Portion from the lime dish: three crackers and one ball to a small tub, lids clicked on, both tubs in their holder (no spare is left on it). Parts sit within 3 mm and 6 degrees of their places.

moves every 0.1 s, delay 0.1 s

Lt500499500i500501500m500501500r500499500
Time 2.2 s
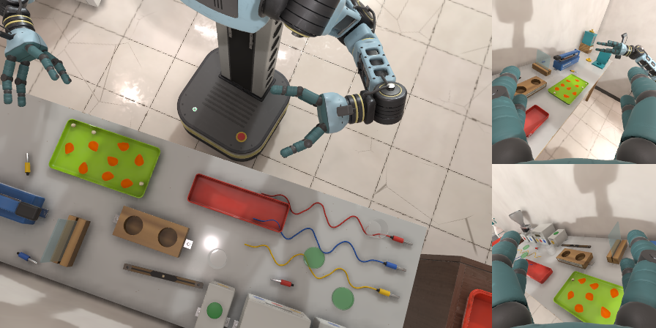C579 R388709336532507405410533472112t519434631i519566631m481566631r481434631e400729454 L522697313401507485484472595112t519566631i519434631m481434631r481566631e572729388

L501502496502497499500t500488500i500512500m500512500r500488500
L503506489504493498500
L505512480508487497500t500489500i500511500m500511500r500489500
R501499501 L508517472511481495500t500489500i500511500m500511500r500489500
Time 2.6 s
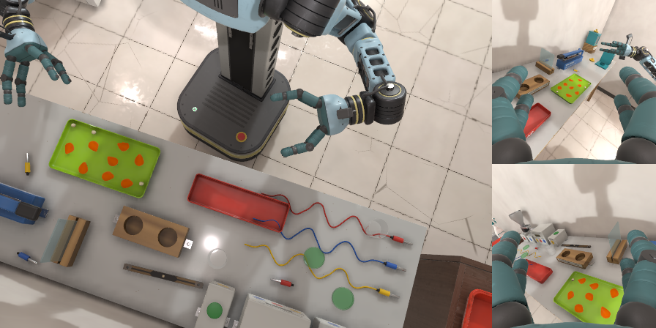C579 R388709336532507405410533472112t519434631i519566631m481566631r481434631e400729454 L523699310402509480478470593096t519556631i519444631m481444631r481556631e572729388

L510520467513477494500t500489500i500511500m500511500r500489500
L513521464514475493500t500499500i500502500m500502500r500498500
L515521463515474493500t500490500i500517500m500517500r500483500
R500500500 L517522463515474493500t500497500i500504500m500504500r500496500
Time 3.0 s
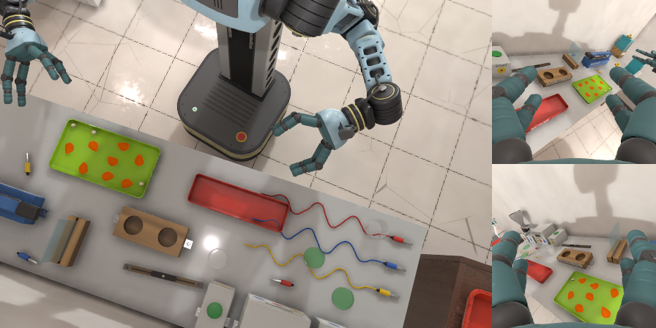C579 R388709336532507405410533472112t519434631i519566631m481566631r481434631e400729454 L527706298412521458453458578079t519547631i519452631m481452631r481548631e573727390

L518522464515474493500
L520522464514474492500t500491499i500513498m500513498r500487498
L522522466514474492500t500501499i500499499m500499499r500501499
L524522467514474492500
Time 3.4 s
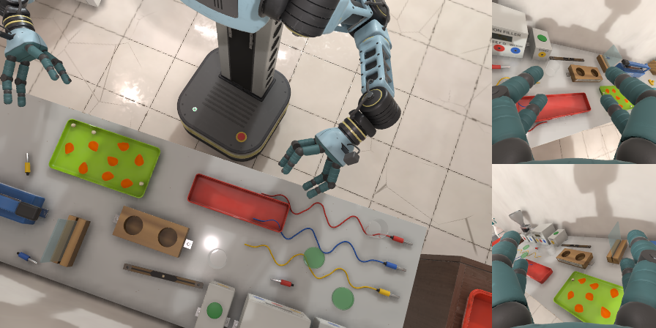C579 R388709336532507405410533472112t519434631i519566631m481566631r481434631e400729454 L533715284430537439429451551060t519539631i519462631m481462631r481538631e579723389

L525522469515473493500t500505500i500493500m500493500r500507500
L527522471515473493500
L529521474515473493500
L532521477514474492500
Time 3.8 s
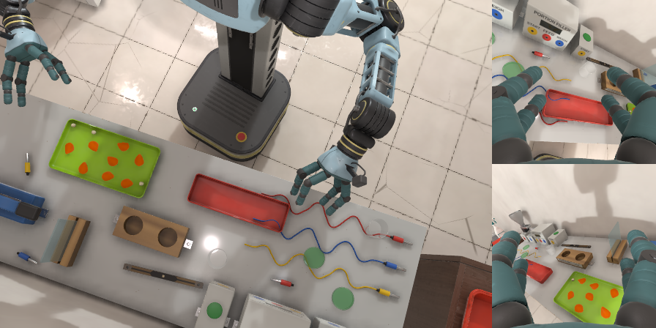C579 R388709336532507405410533472112t519434631i519566631m481566631r481434631e400729454 L544724272458557429413452513069t519543631i519458631m481458631r481542631e587719380

L534521479514474492500
L536521481514474492500
L538521484515473493500
L540522486515473493500
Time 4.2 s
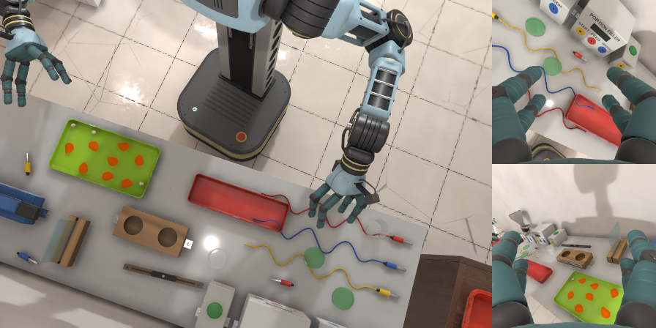C579 R388709336532507405410533472112t519434631i519566631m481566631r481434631e400729454 L557732265486572432411461477069t519543631i519457631m481457631r481543631e590717370

L541522489515474493500
L541522491515474492500
L542521493515474492500
L542521494515474492500
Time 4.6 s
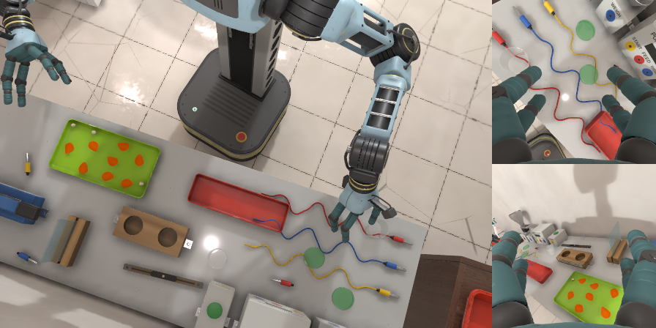C579 R388709336532507405410533472112t519434631i519566631m481566631r481434631e400729454 L570740261508582444419473449069t519543631i519457631m481457631r481543631e591715363

L541519496515474492500
L541519498515475493500
L536516500513478494500
L529512502510482495500
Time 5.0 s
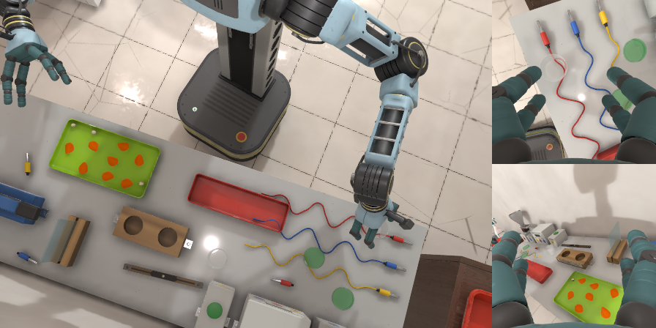C579 R388709335532507405410533472112t519434631i519566631m481566631r481434631e400729454 L585747260530589465437491423069t519543631i519457631m481457631r481543631e593711352

L519507503507488496500
L510502502
hold
hold
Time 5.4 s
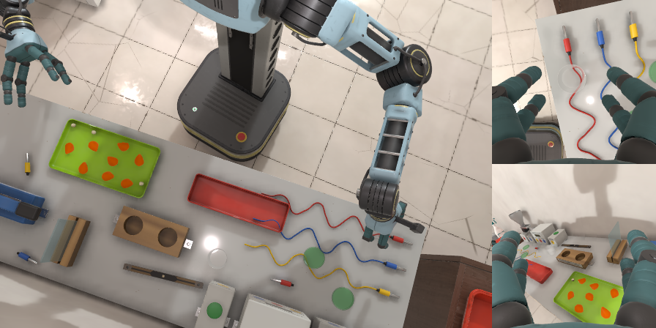C579 R388709335532507405410533472112t519434631i519566631m481566631r481434631e400729454 L592750261537590477448500415069t519543631i519457631m481457631r481543631e593708346

hold
hold
hold
L499499502
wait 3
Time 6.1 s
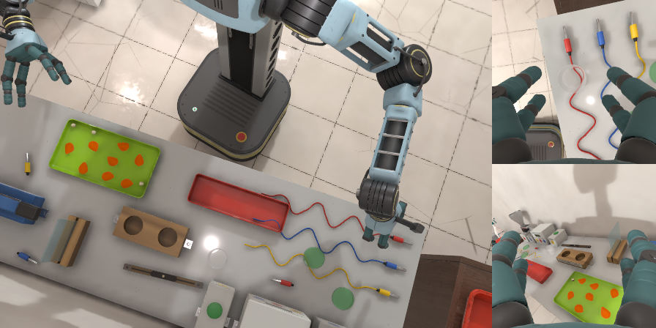C579 R388709335532507405410533472112t519434631i519566631m481566631r481434631e400729454 L591750261537590477448500415069t519543631i519457631m481457631r481543631e593708346

L501503509501504501500
L501508518502509502500
L501514532503515503500
L501519542503519503500
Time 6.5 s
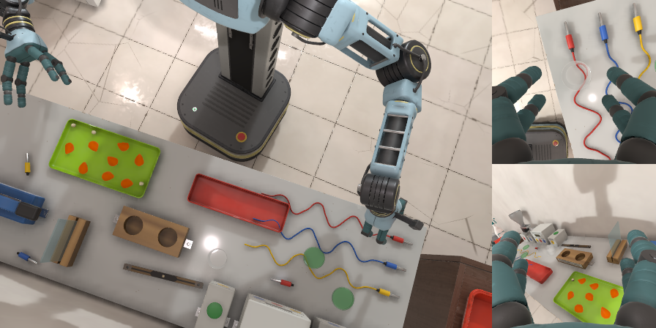C579 R388709335532507405410533472112t519434631i519566631m481566631r481434631e400729454 L591752264534591476442500418069t519543631i519457631m481457631r481543631e593709349

L501524545503520504500
L501527540504520504500
L501526529504518503500
L501524519503514503500
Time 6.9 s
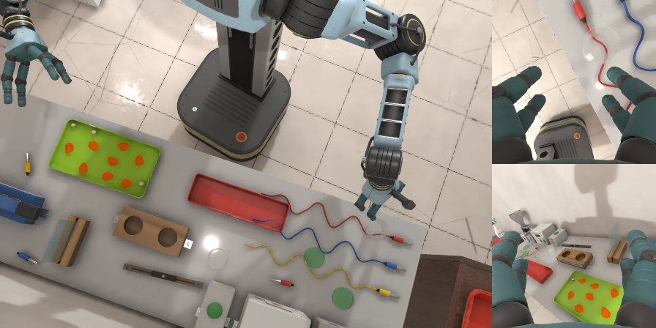C579 R388709336532507405410533472112t519434631i519566631m481566631r481434631e400729454 L591761279524593473424500435069t519543631i519457631m481457631r481543631e593712367

L501515510502509502500
hold
hold
L500500501
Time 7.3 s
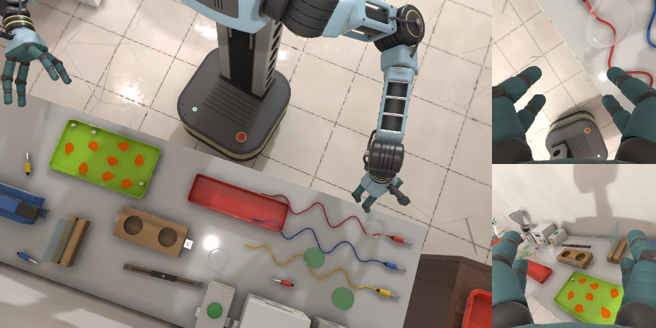C579 R388709336532507405410533472112t519434631i519566631m481566631r481434631e400729454 L592766282519594473418500443069t519543631i519457631m481457631r481543631e593712373

hold
L501500500
L507501495499499500500
L514503490499498500500
L518504486499498499500
L518504486499498499500
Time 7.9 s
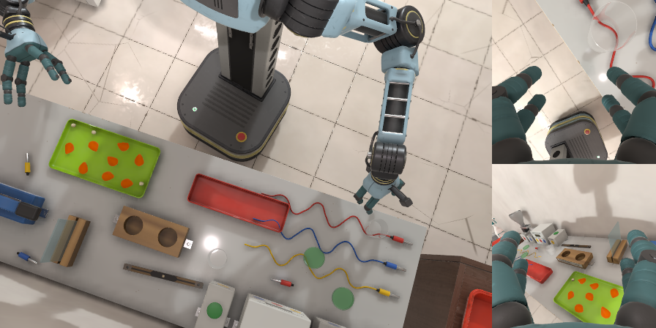C579 R388709336532507405410533472112t519434631i519566631m481566631r481434631e400729454 L594766281519594472418500443069t519543631i519457631m481457631r481543631e593712372

L512502491
hold
hold
L500499501
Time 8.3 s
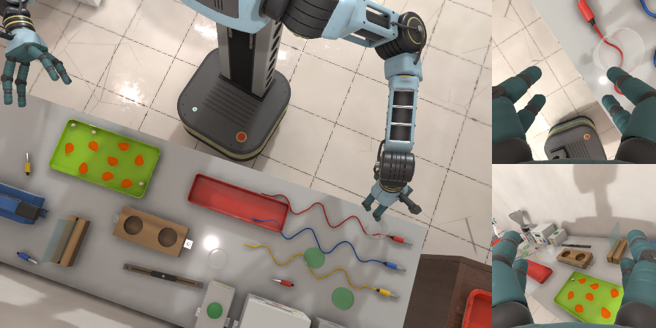C579 R388709335532507405410533472112t519434631i519566631m481566631r481434631e400729454 L599768277520594472419500441069t519543631i519457631m481457631r481543631e594712368

hold
L500500499
L498500492500498500500
L494499484500495500500
L491499474499492500500
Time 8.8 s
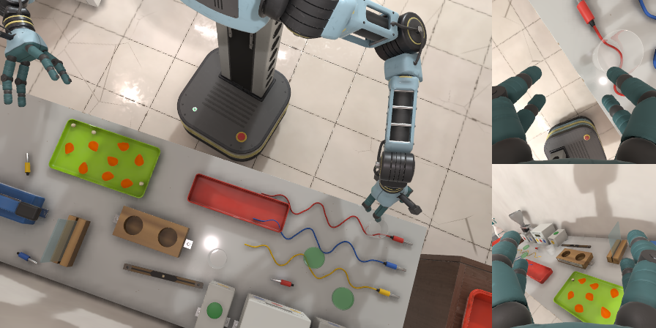C579 R388709336532507405410533472112t519434631i519566631m481566631r481434631e400729454 L599768276520594472419500441069t519543631i519457631m481457631r481543631e594712367

L489499467499490499500
L491499469499490499500
L493498475499492499500
L496498486
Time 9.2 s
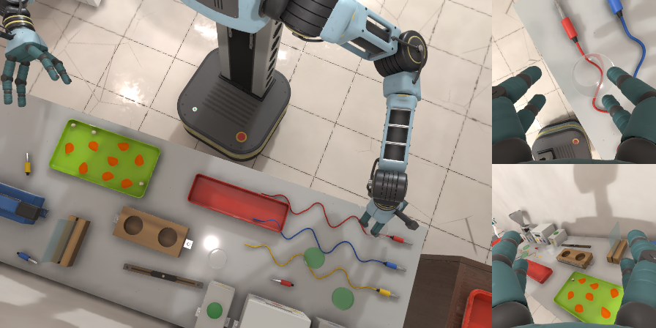C579 R388709335532507405410533472112t519434631i519566631m481566631r481434631e400729454 L595768266524594474426500432069t519543631i519457631m481457631r481543631e593712355

L498498494499498500500
hold
hold
hold
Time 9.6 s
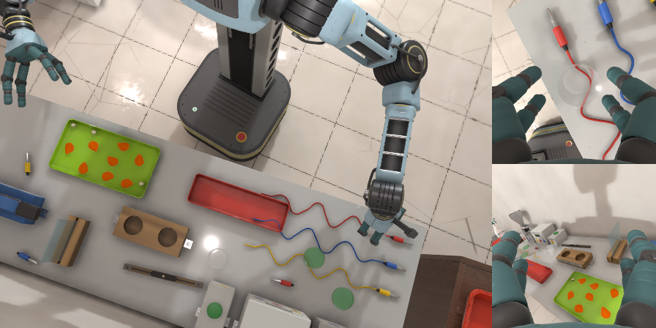C579 R388709335532507405410533472112t519434631i519566631m481566631r481434631e400729454 L594768262525593475429500429069t519543631i519457631m481457631r481543631e592711351

L494496493500503500500
L487493485500505500500
L479494474499507500500
L474497468499508500500
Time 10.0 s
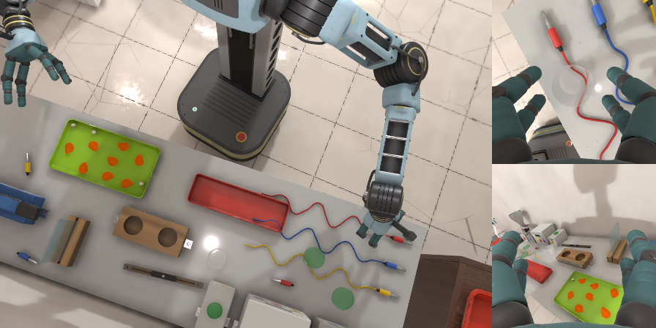C579 R388709336532507405410533472112t519434631i519566631m481566631r481434631e400729454 L592766258525593474427500432069t519543631i519457631m481457631r481543631e592710346

L476501469499508500500
L482504476499507500500
L489503487
L495501495
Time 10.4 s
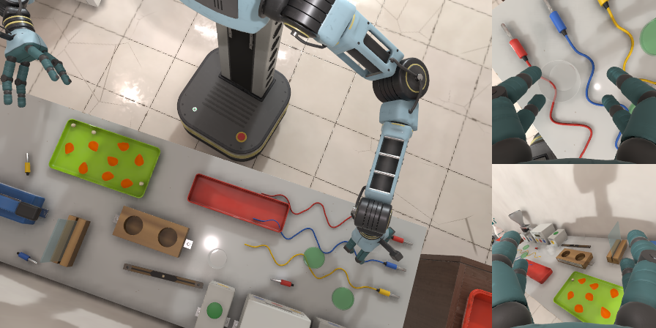C579 R388709335532507405410533472112t519434631i519566631m481566631r481434631e400729454 L584767248523593472421500438069t519543631i519457631m481457631r481543631e590707338

hold
hold
hold
L509501504t500499500i500501500m500501500r500499500
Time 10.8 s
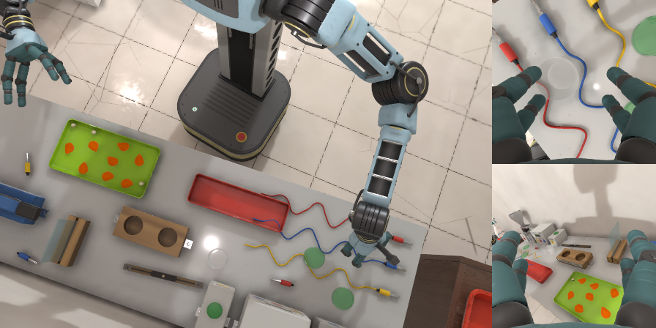C579 R388709335532507405410533472112t519434631i519566631m481566631r481434631e400729454 L583767247522593471420500439069t519543631i519457631m481457631r481543631e590707337

L516503506t500495500i500507500m500507500r500493500
L517509506i500505500m500505500r500495500
L511514505t500490500i500510500m500510500r500490500
L505512503t500488500i500512500m500512500r500488500
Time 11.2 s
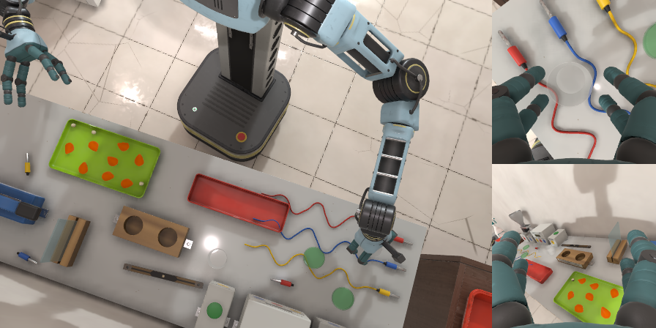C579 R388709335532507405410533472112t519434631i519566631m481566631r481434631e400729454 L588769248522593470420499440061t519539631i519462631m481462631r481538631e590708339

L502508502t500488500i500512500m500512500r500488500
Lt500488500i500512500m500512500r500488500
Lt500498500i500503500m500503500r500497500
L500499501t500496499i500507498m500506498r500494498
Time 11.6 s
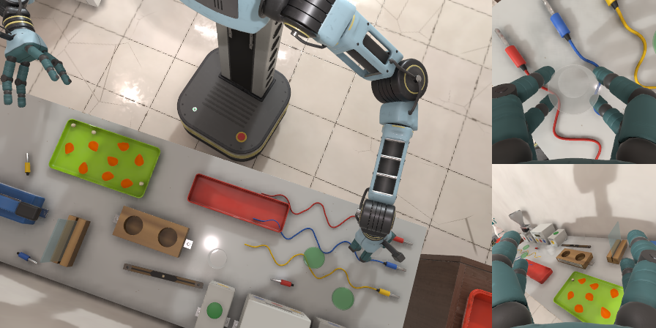C579 R388709335532507405410533472112t519434631i519566631m481566631r481434631e400729454 L589772249522593470420499439039t519527631i519472631m481473631r481527631e590708339

Lt500494498i500512497m500510497r500491497
Lt500495499i500509498m500508498r500493498
hold
Lt500495499
hold
L500497501
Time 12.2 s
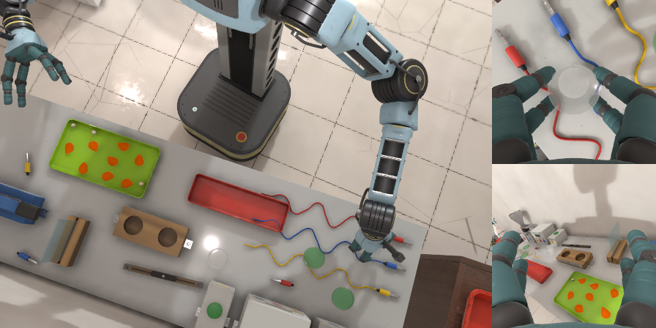C579 R388709335532507405410533472112t519434631i519566631m481566631r481434631e400729454 L589772248522593471420500439038t519527631i519473631m481474631r481526631e590708339

L500494501e499502501
L500489501
L500485501
L500482501
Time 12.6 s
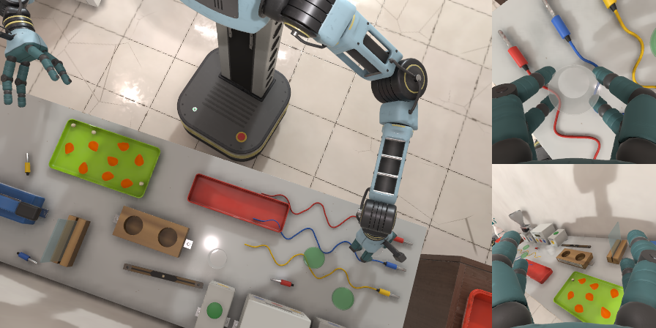C579 R388709335532507405410533472112t519434631i519566631m481566631r481434631e400729454 L589770248522593471420499439038t519527631i519473631m481474631r481526631e590709339

L500482502
L500487501
hold
hold
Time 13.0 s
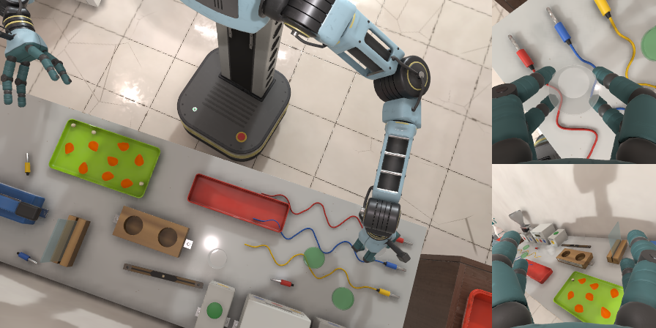C579 R388709335532507405410533472112t519434631i519566631m481566631r481434631e400729454 L589765249522593470420499439038t519527631i519473631m481474631r481526631e591707340

hold
hold
L490489503500504500500
L478479504500509500500
L461468506500516500500
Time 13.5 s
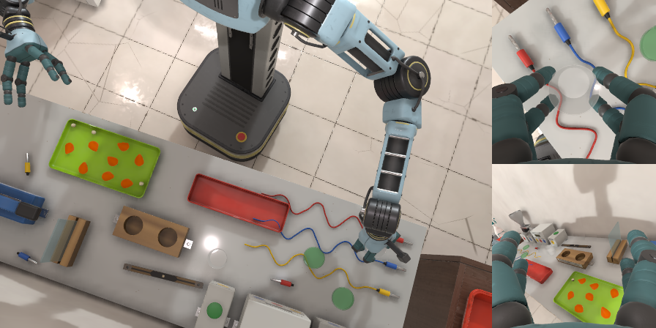C579 R388709335532507405410533472112t519434631i519566631m481566631r481434631e400729454 L588764248522593470420499440038t519527631i519473631m481474631r481526631e591707340

L447463507500521500500t500494498i500509497m500508498r500492498
L435466509500524500500t500493498i500511497m500509498r500491498
L428473509500524500500i500512497m500511497r500489497
L424482510500522500500
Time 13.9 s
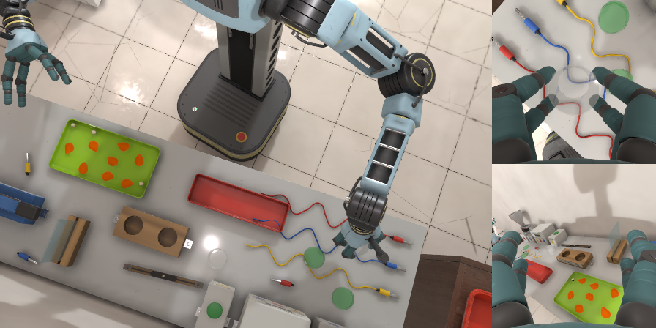C579 R388709335532507405410533472112t519434631i519566631m481566631r481434631e400729454 L568752251514593465407500463037t519527630i519473631m481474631r481526631e592703338

L422487510500521500500e494482473
L420492510501520501500e490478467
L422496510501519501500e484485465
L424498510501519501500e475507469
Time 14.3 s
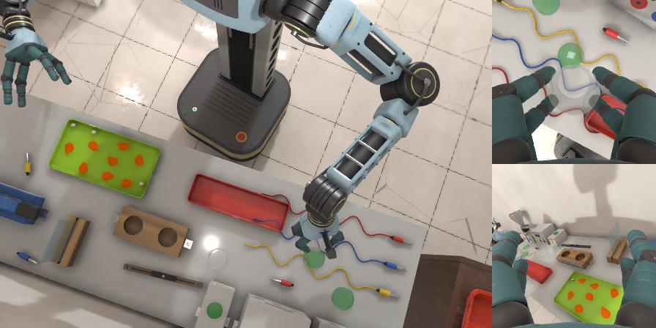C579 R388709335532507405410533472112t519434631i519566631m481566631r481434631e400729454 L543748253506593463401501485037t519527630i519473631m481474631r481526630e590698331

L423499510500520501500e464530474
L420498509500522501500e455539476
L419498509500522501500e449537477
L419499509500520501500
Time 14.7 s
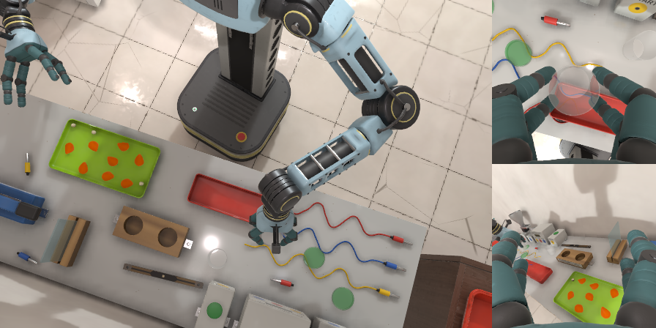C579 R388709335532507405410533472112t519434631i519566631m481566631r481434631e400729454 L516748256498593464400501508037t519527630i519473631m481474631r481526630e579705321

L419500510499518501500
L420501510499518501500
L421503510499518501500
L424508509500520501500
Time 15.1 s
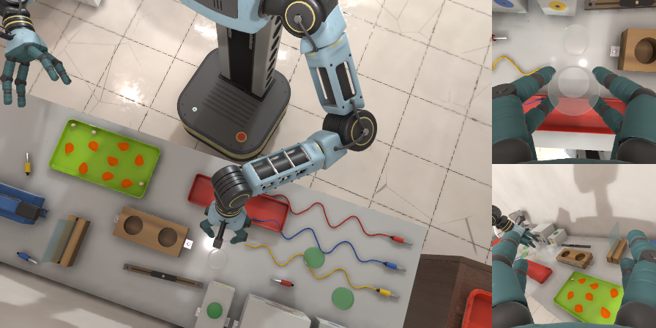C579 R388709335532507405410533472112t519434631i519566631m481566631r481434631e400729454 L484748260488593465406501534037t519527630i519473631m481474631r481526630e554715312

L429512508500522501500e447508493
L444513506500520501500
L461513505499517501500
L480509503
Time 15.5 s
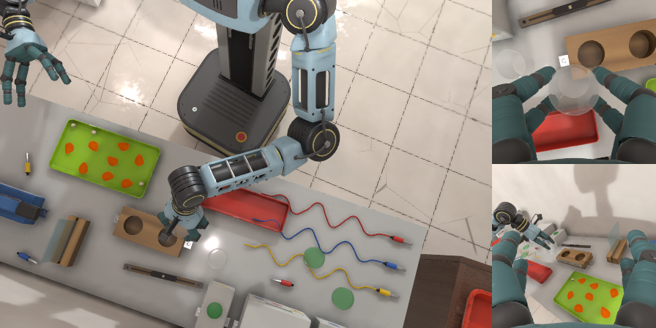C579 R388709335532507405410533472112t519434631i519566631m481566631r481434631e400729454 L460752262480593470417501556037t519527630i519473631m481474631r481526630e538717309

hold
Lt500494499i500510498m500508498r500492498
Lt500496499i500508498m500506499r500494499
hold
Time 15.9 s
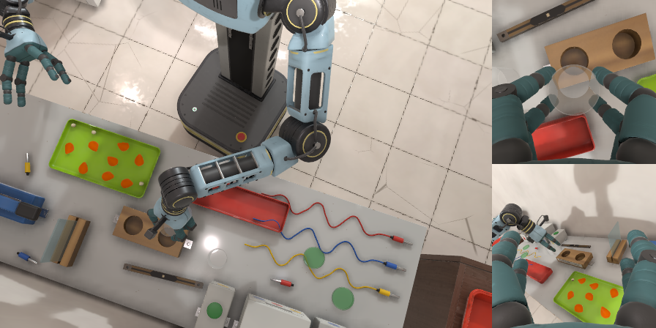C579 R388709336532507405410533472112t519434631i519566631m481566631r481434631e400729454 L456754262478593470420501561037t519527630i519473631m481474631r481526630e537717310

hold
hold
hold
L502499500
hold
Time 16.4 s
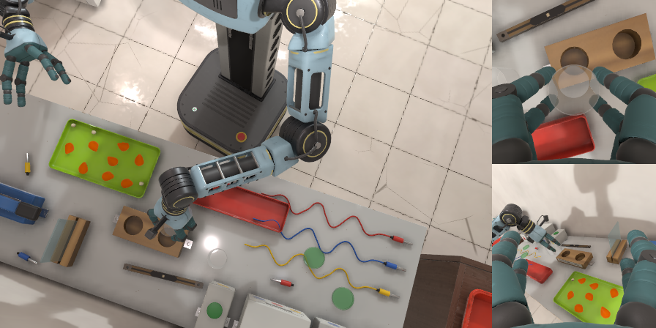C579 R388709336532507405410533472112t519434631i519566631m481566631r481434631e400729454 L457754262478593470420500560038t519527630i519473631m481474631r481526631e538717310

hold
hold
L494507492500501500500
L487516485
L484523482
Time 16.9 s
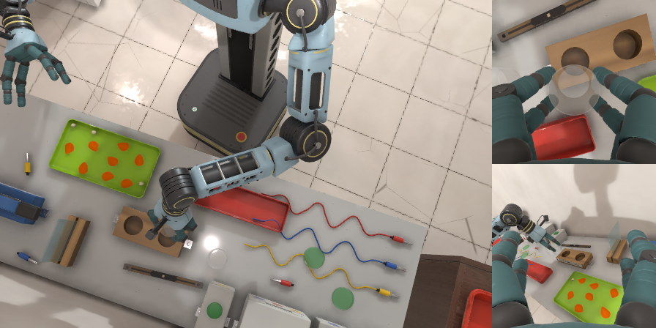C579 R388709336532507405410533472112t519434631i519566631m481566631r481434631e400729454 L456755261478593470421500561038t519527630i519473631m481474631r481526631e535717309

L487524485t499494499i501509498m501508498r501492498
L492516491t499493499i501510498m501509498r501490498
L497508496i501512497m501511497r501489497
Li501512497m501511497
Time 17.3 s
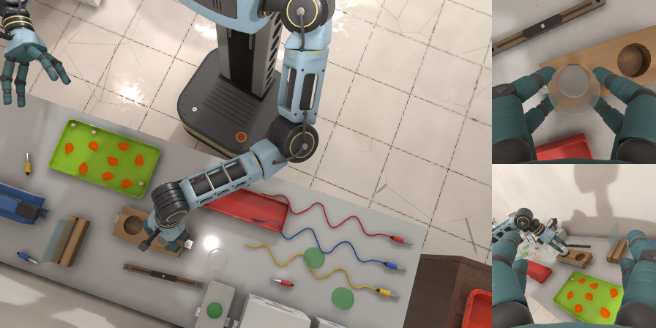C579 R388709335532507405410533472112t519434631i519566631m481566631r481434631e400729454 L451762256478593471421500561038t518527630i519473631m481474631r481526631e530717309

Lt500495499i501508499m501507499r501494499
Lm501506499r501494499
L501500501m501506499r501494499
L501502501500500501500
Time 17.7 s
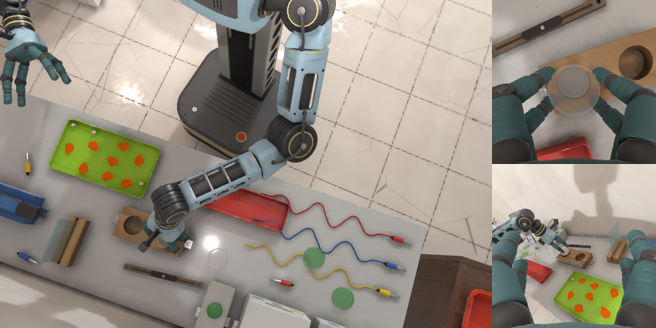C579 R388709336532507405410533472112t519434631i519566631m481566631r481434631e400729454 L451763255478593471421500561038t518527631i519473631m481473631r481526631e530717310

L501503501500499501500
L501505500
L501506500
L501506501
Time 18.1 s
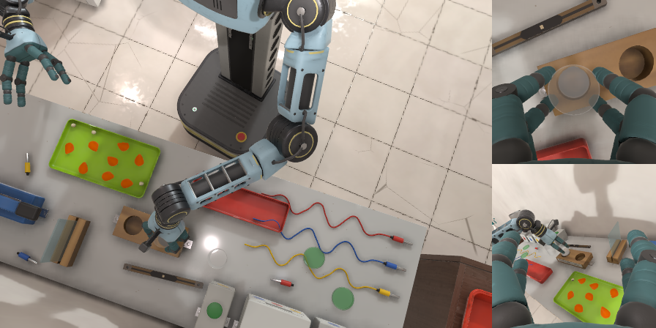C579 R388709336532507405410533472112t519434631i519566631m481566631r481434631e400729454 L451764255477593470420500561038t518527631i519473631m481473631r481526631e530717310

L500505501
L500505501
L501505501
L501506501
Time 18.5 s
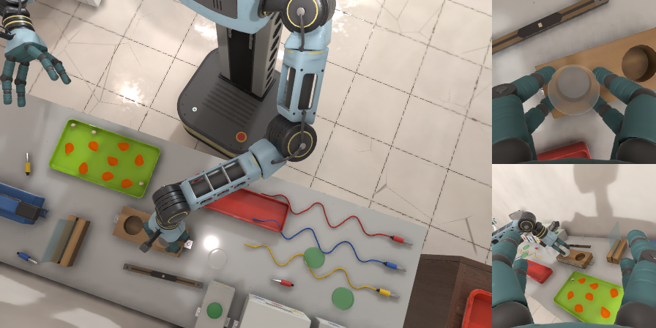C579 R388709336532507405410533472112t519434631i519566631m481566631r481434631e400729454 L451766255477593470420500560038t518527631i519473631m481473631r481526631e530718310

L501506501
L501506500
L501505500t500497499i500506498m500505499r500495499
Lt500499500i500502500m500502500r500498500
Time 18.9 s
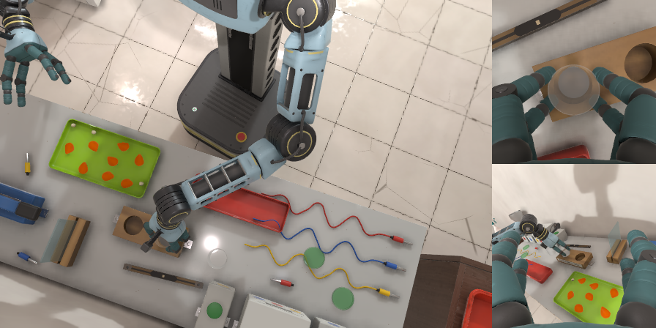C579 R388709336532507405410533472112t519434631i519566631m481566631r481434631e400729454 L451769255477593470420500560038t518527631i519473631m481473631r481526631e530718311

L501501501t500501500i500499500m500499500r500501500
Lt500503500i500497500m500497500r500503500
Lt500505500i500495500m500495500r500505500
Lt500507500i500493500m500493500r500508500
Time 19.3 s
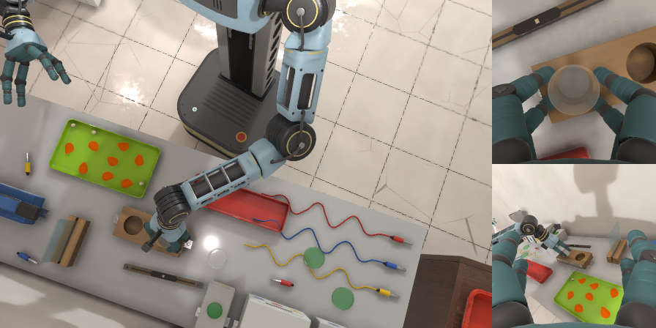C579 R388709336532507405410533472112t519434631i519566631m481566631r481434631e400729454 L451770256477593470420500560041t518529631i519471631m481472631r481528631e530719311

Lt500505500i500495500r500506500
hold
Li500499500m500499500
hold
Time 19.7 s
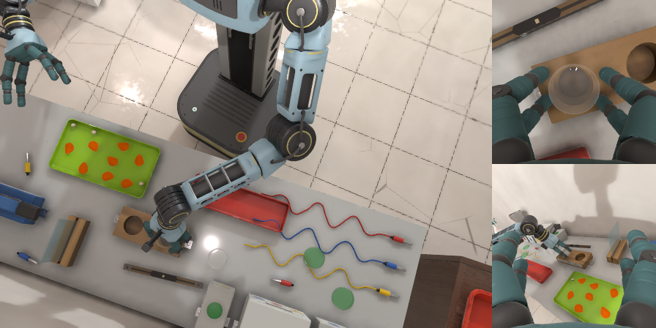C579 R388709336532507405410533472112t519434631i519566631m481566631r481434631e400729454 L451770256477593470420500560053t518535631i519466631m481466631r481534631e530719311

hold
L501488501
L502476502
L507465508e508496497
L513462517
L522469528
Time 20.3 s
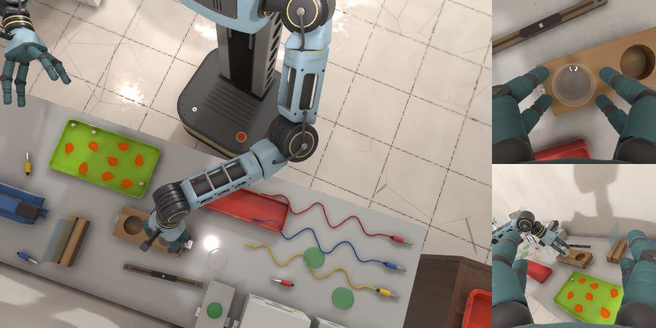C579 R388709335532507405410533472112t519434631i519566631m481566631r481434631e400729454 L451763256477593470420500561053t518535631i519466631m481466631r481534631e531717310

L530480537
L534492543
L535498544
L529500538
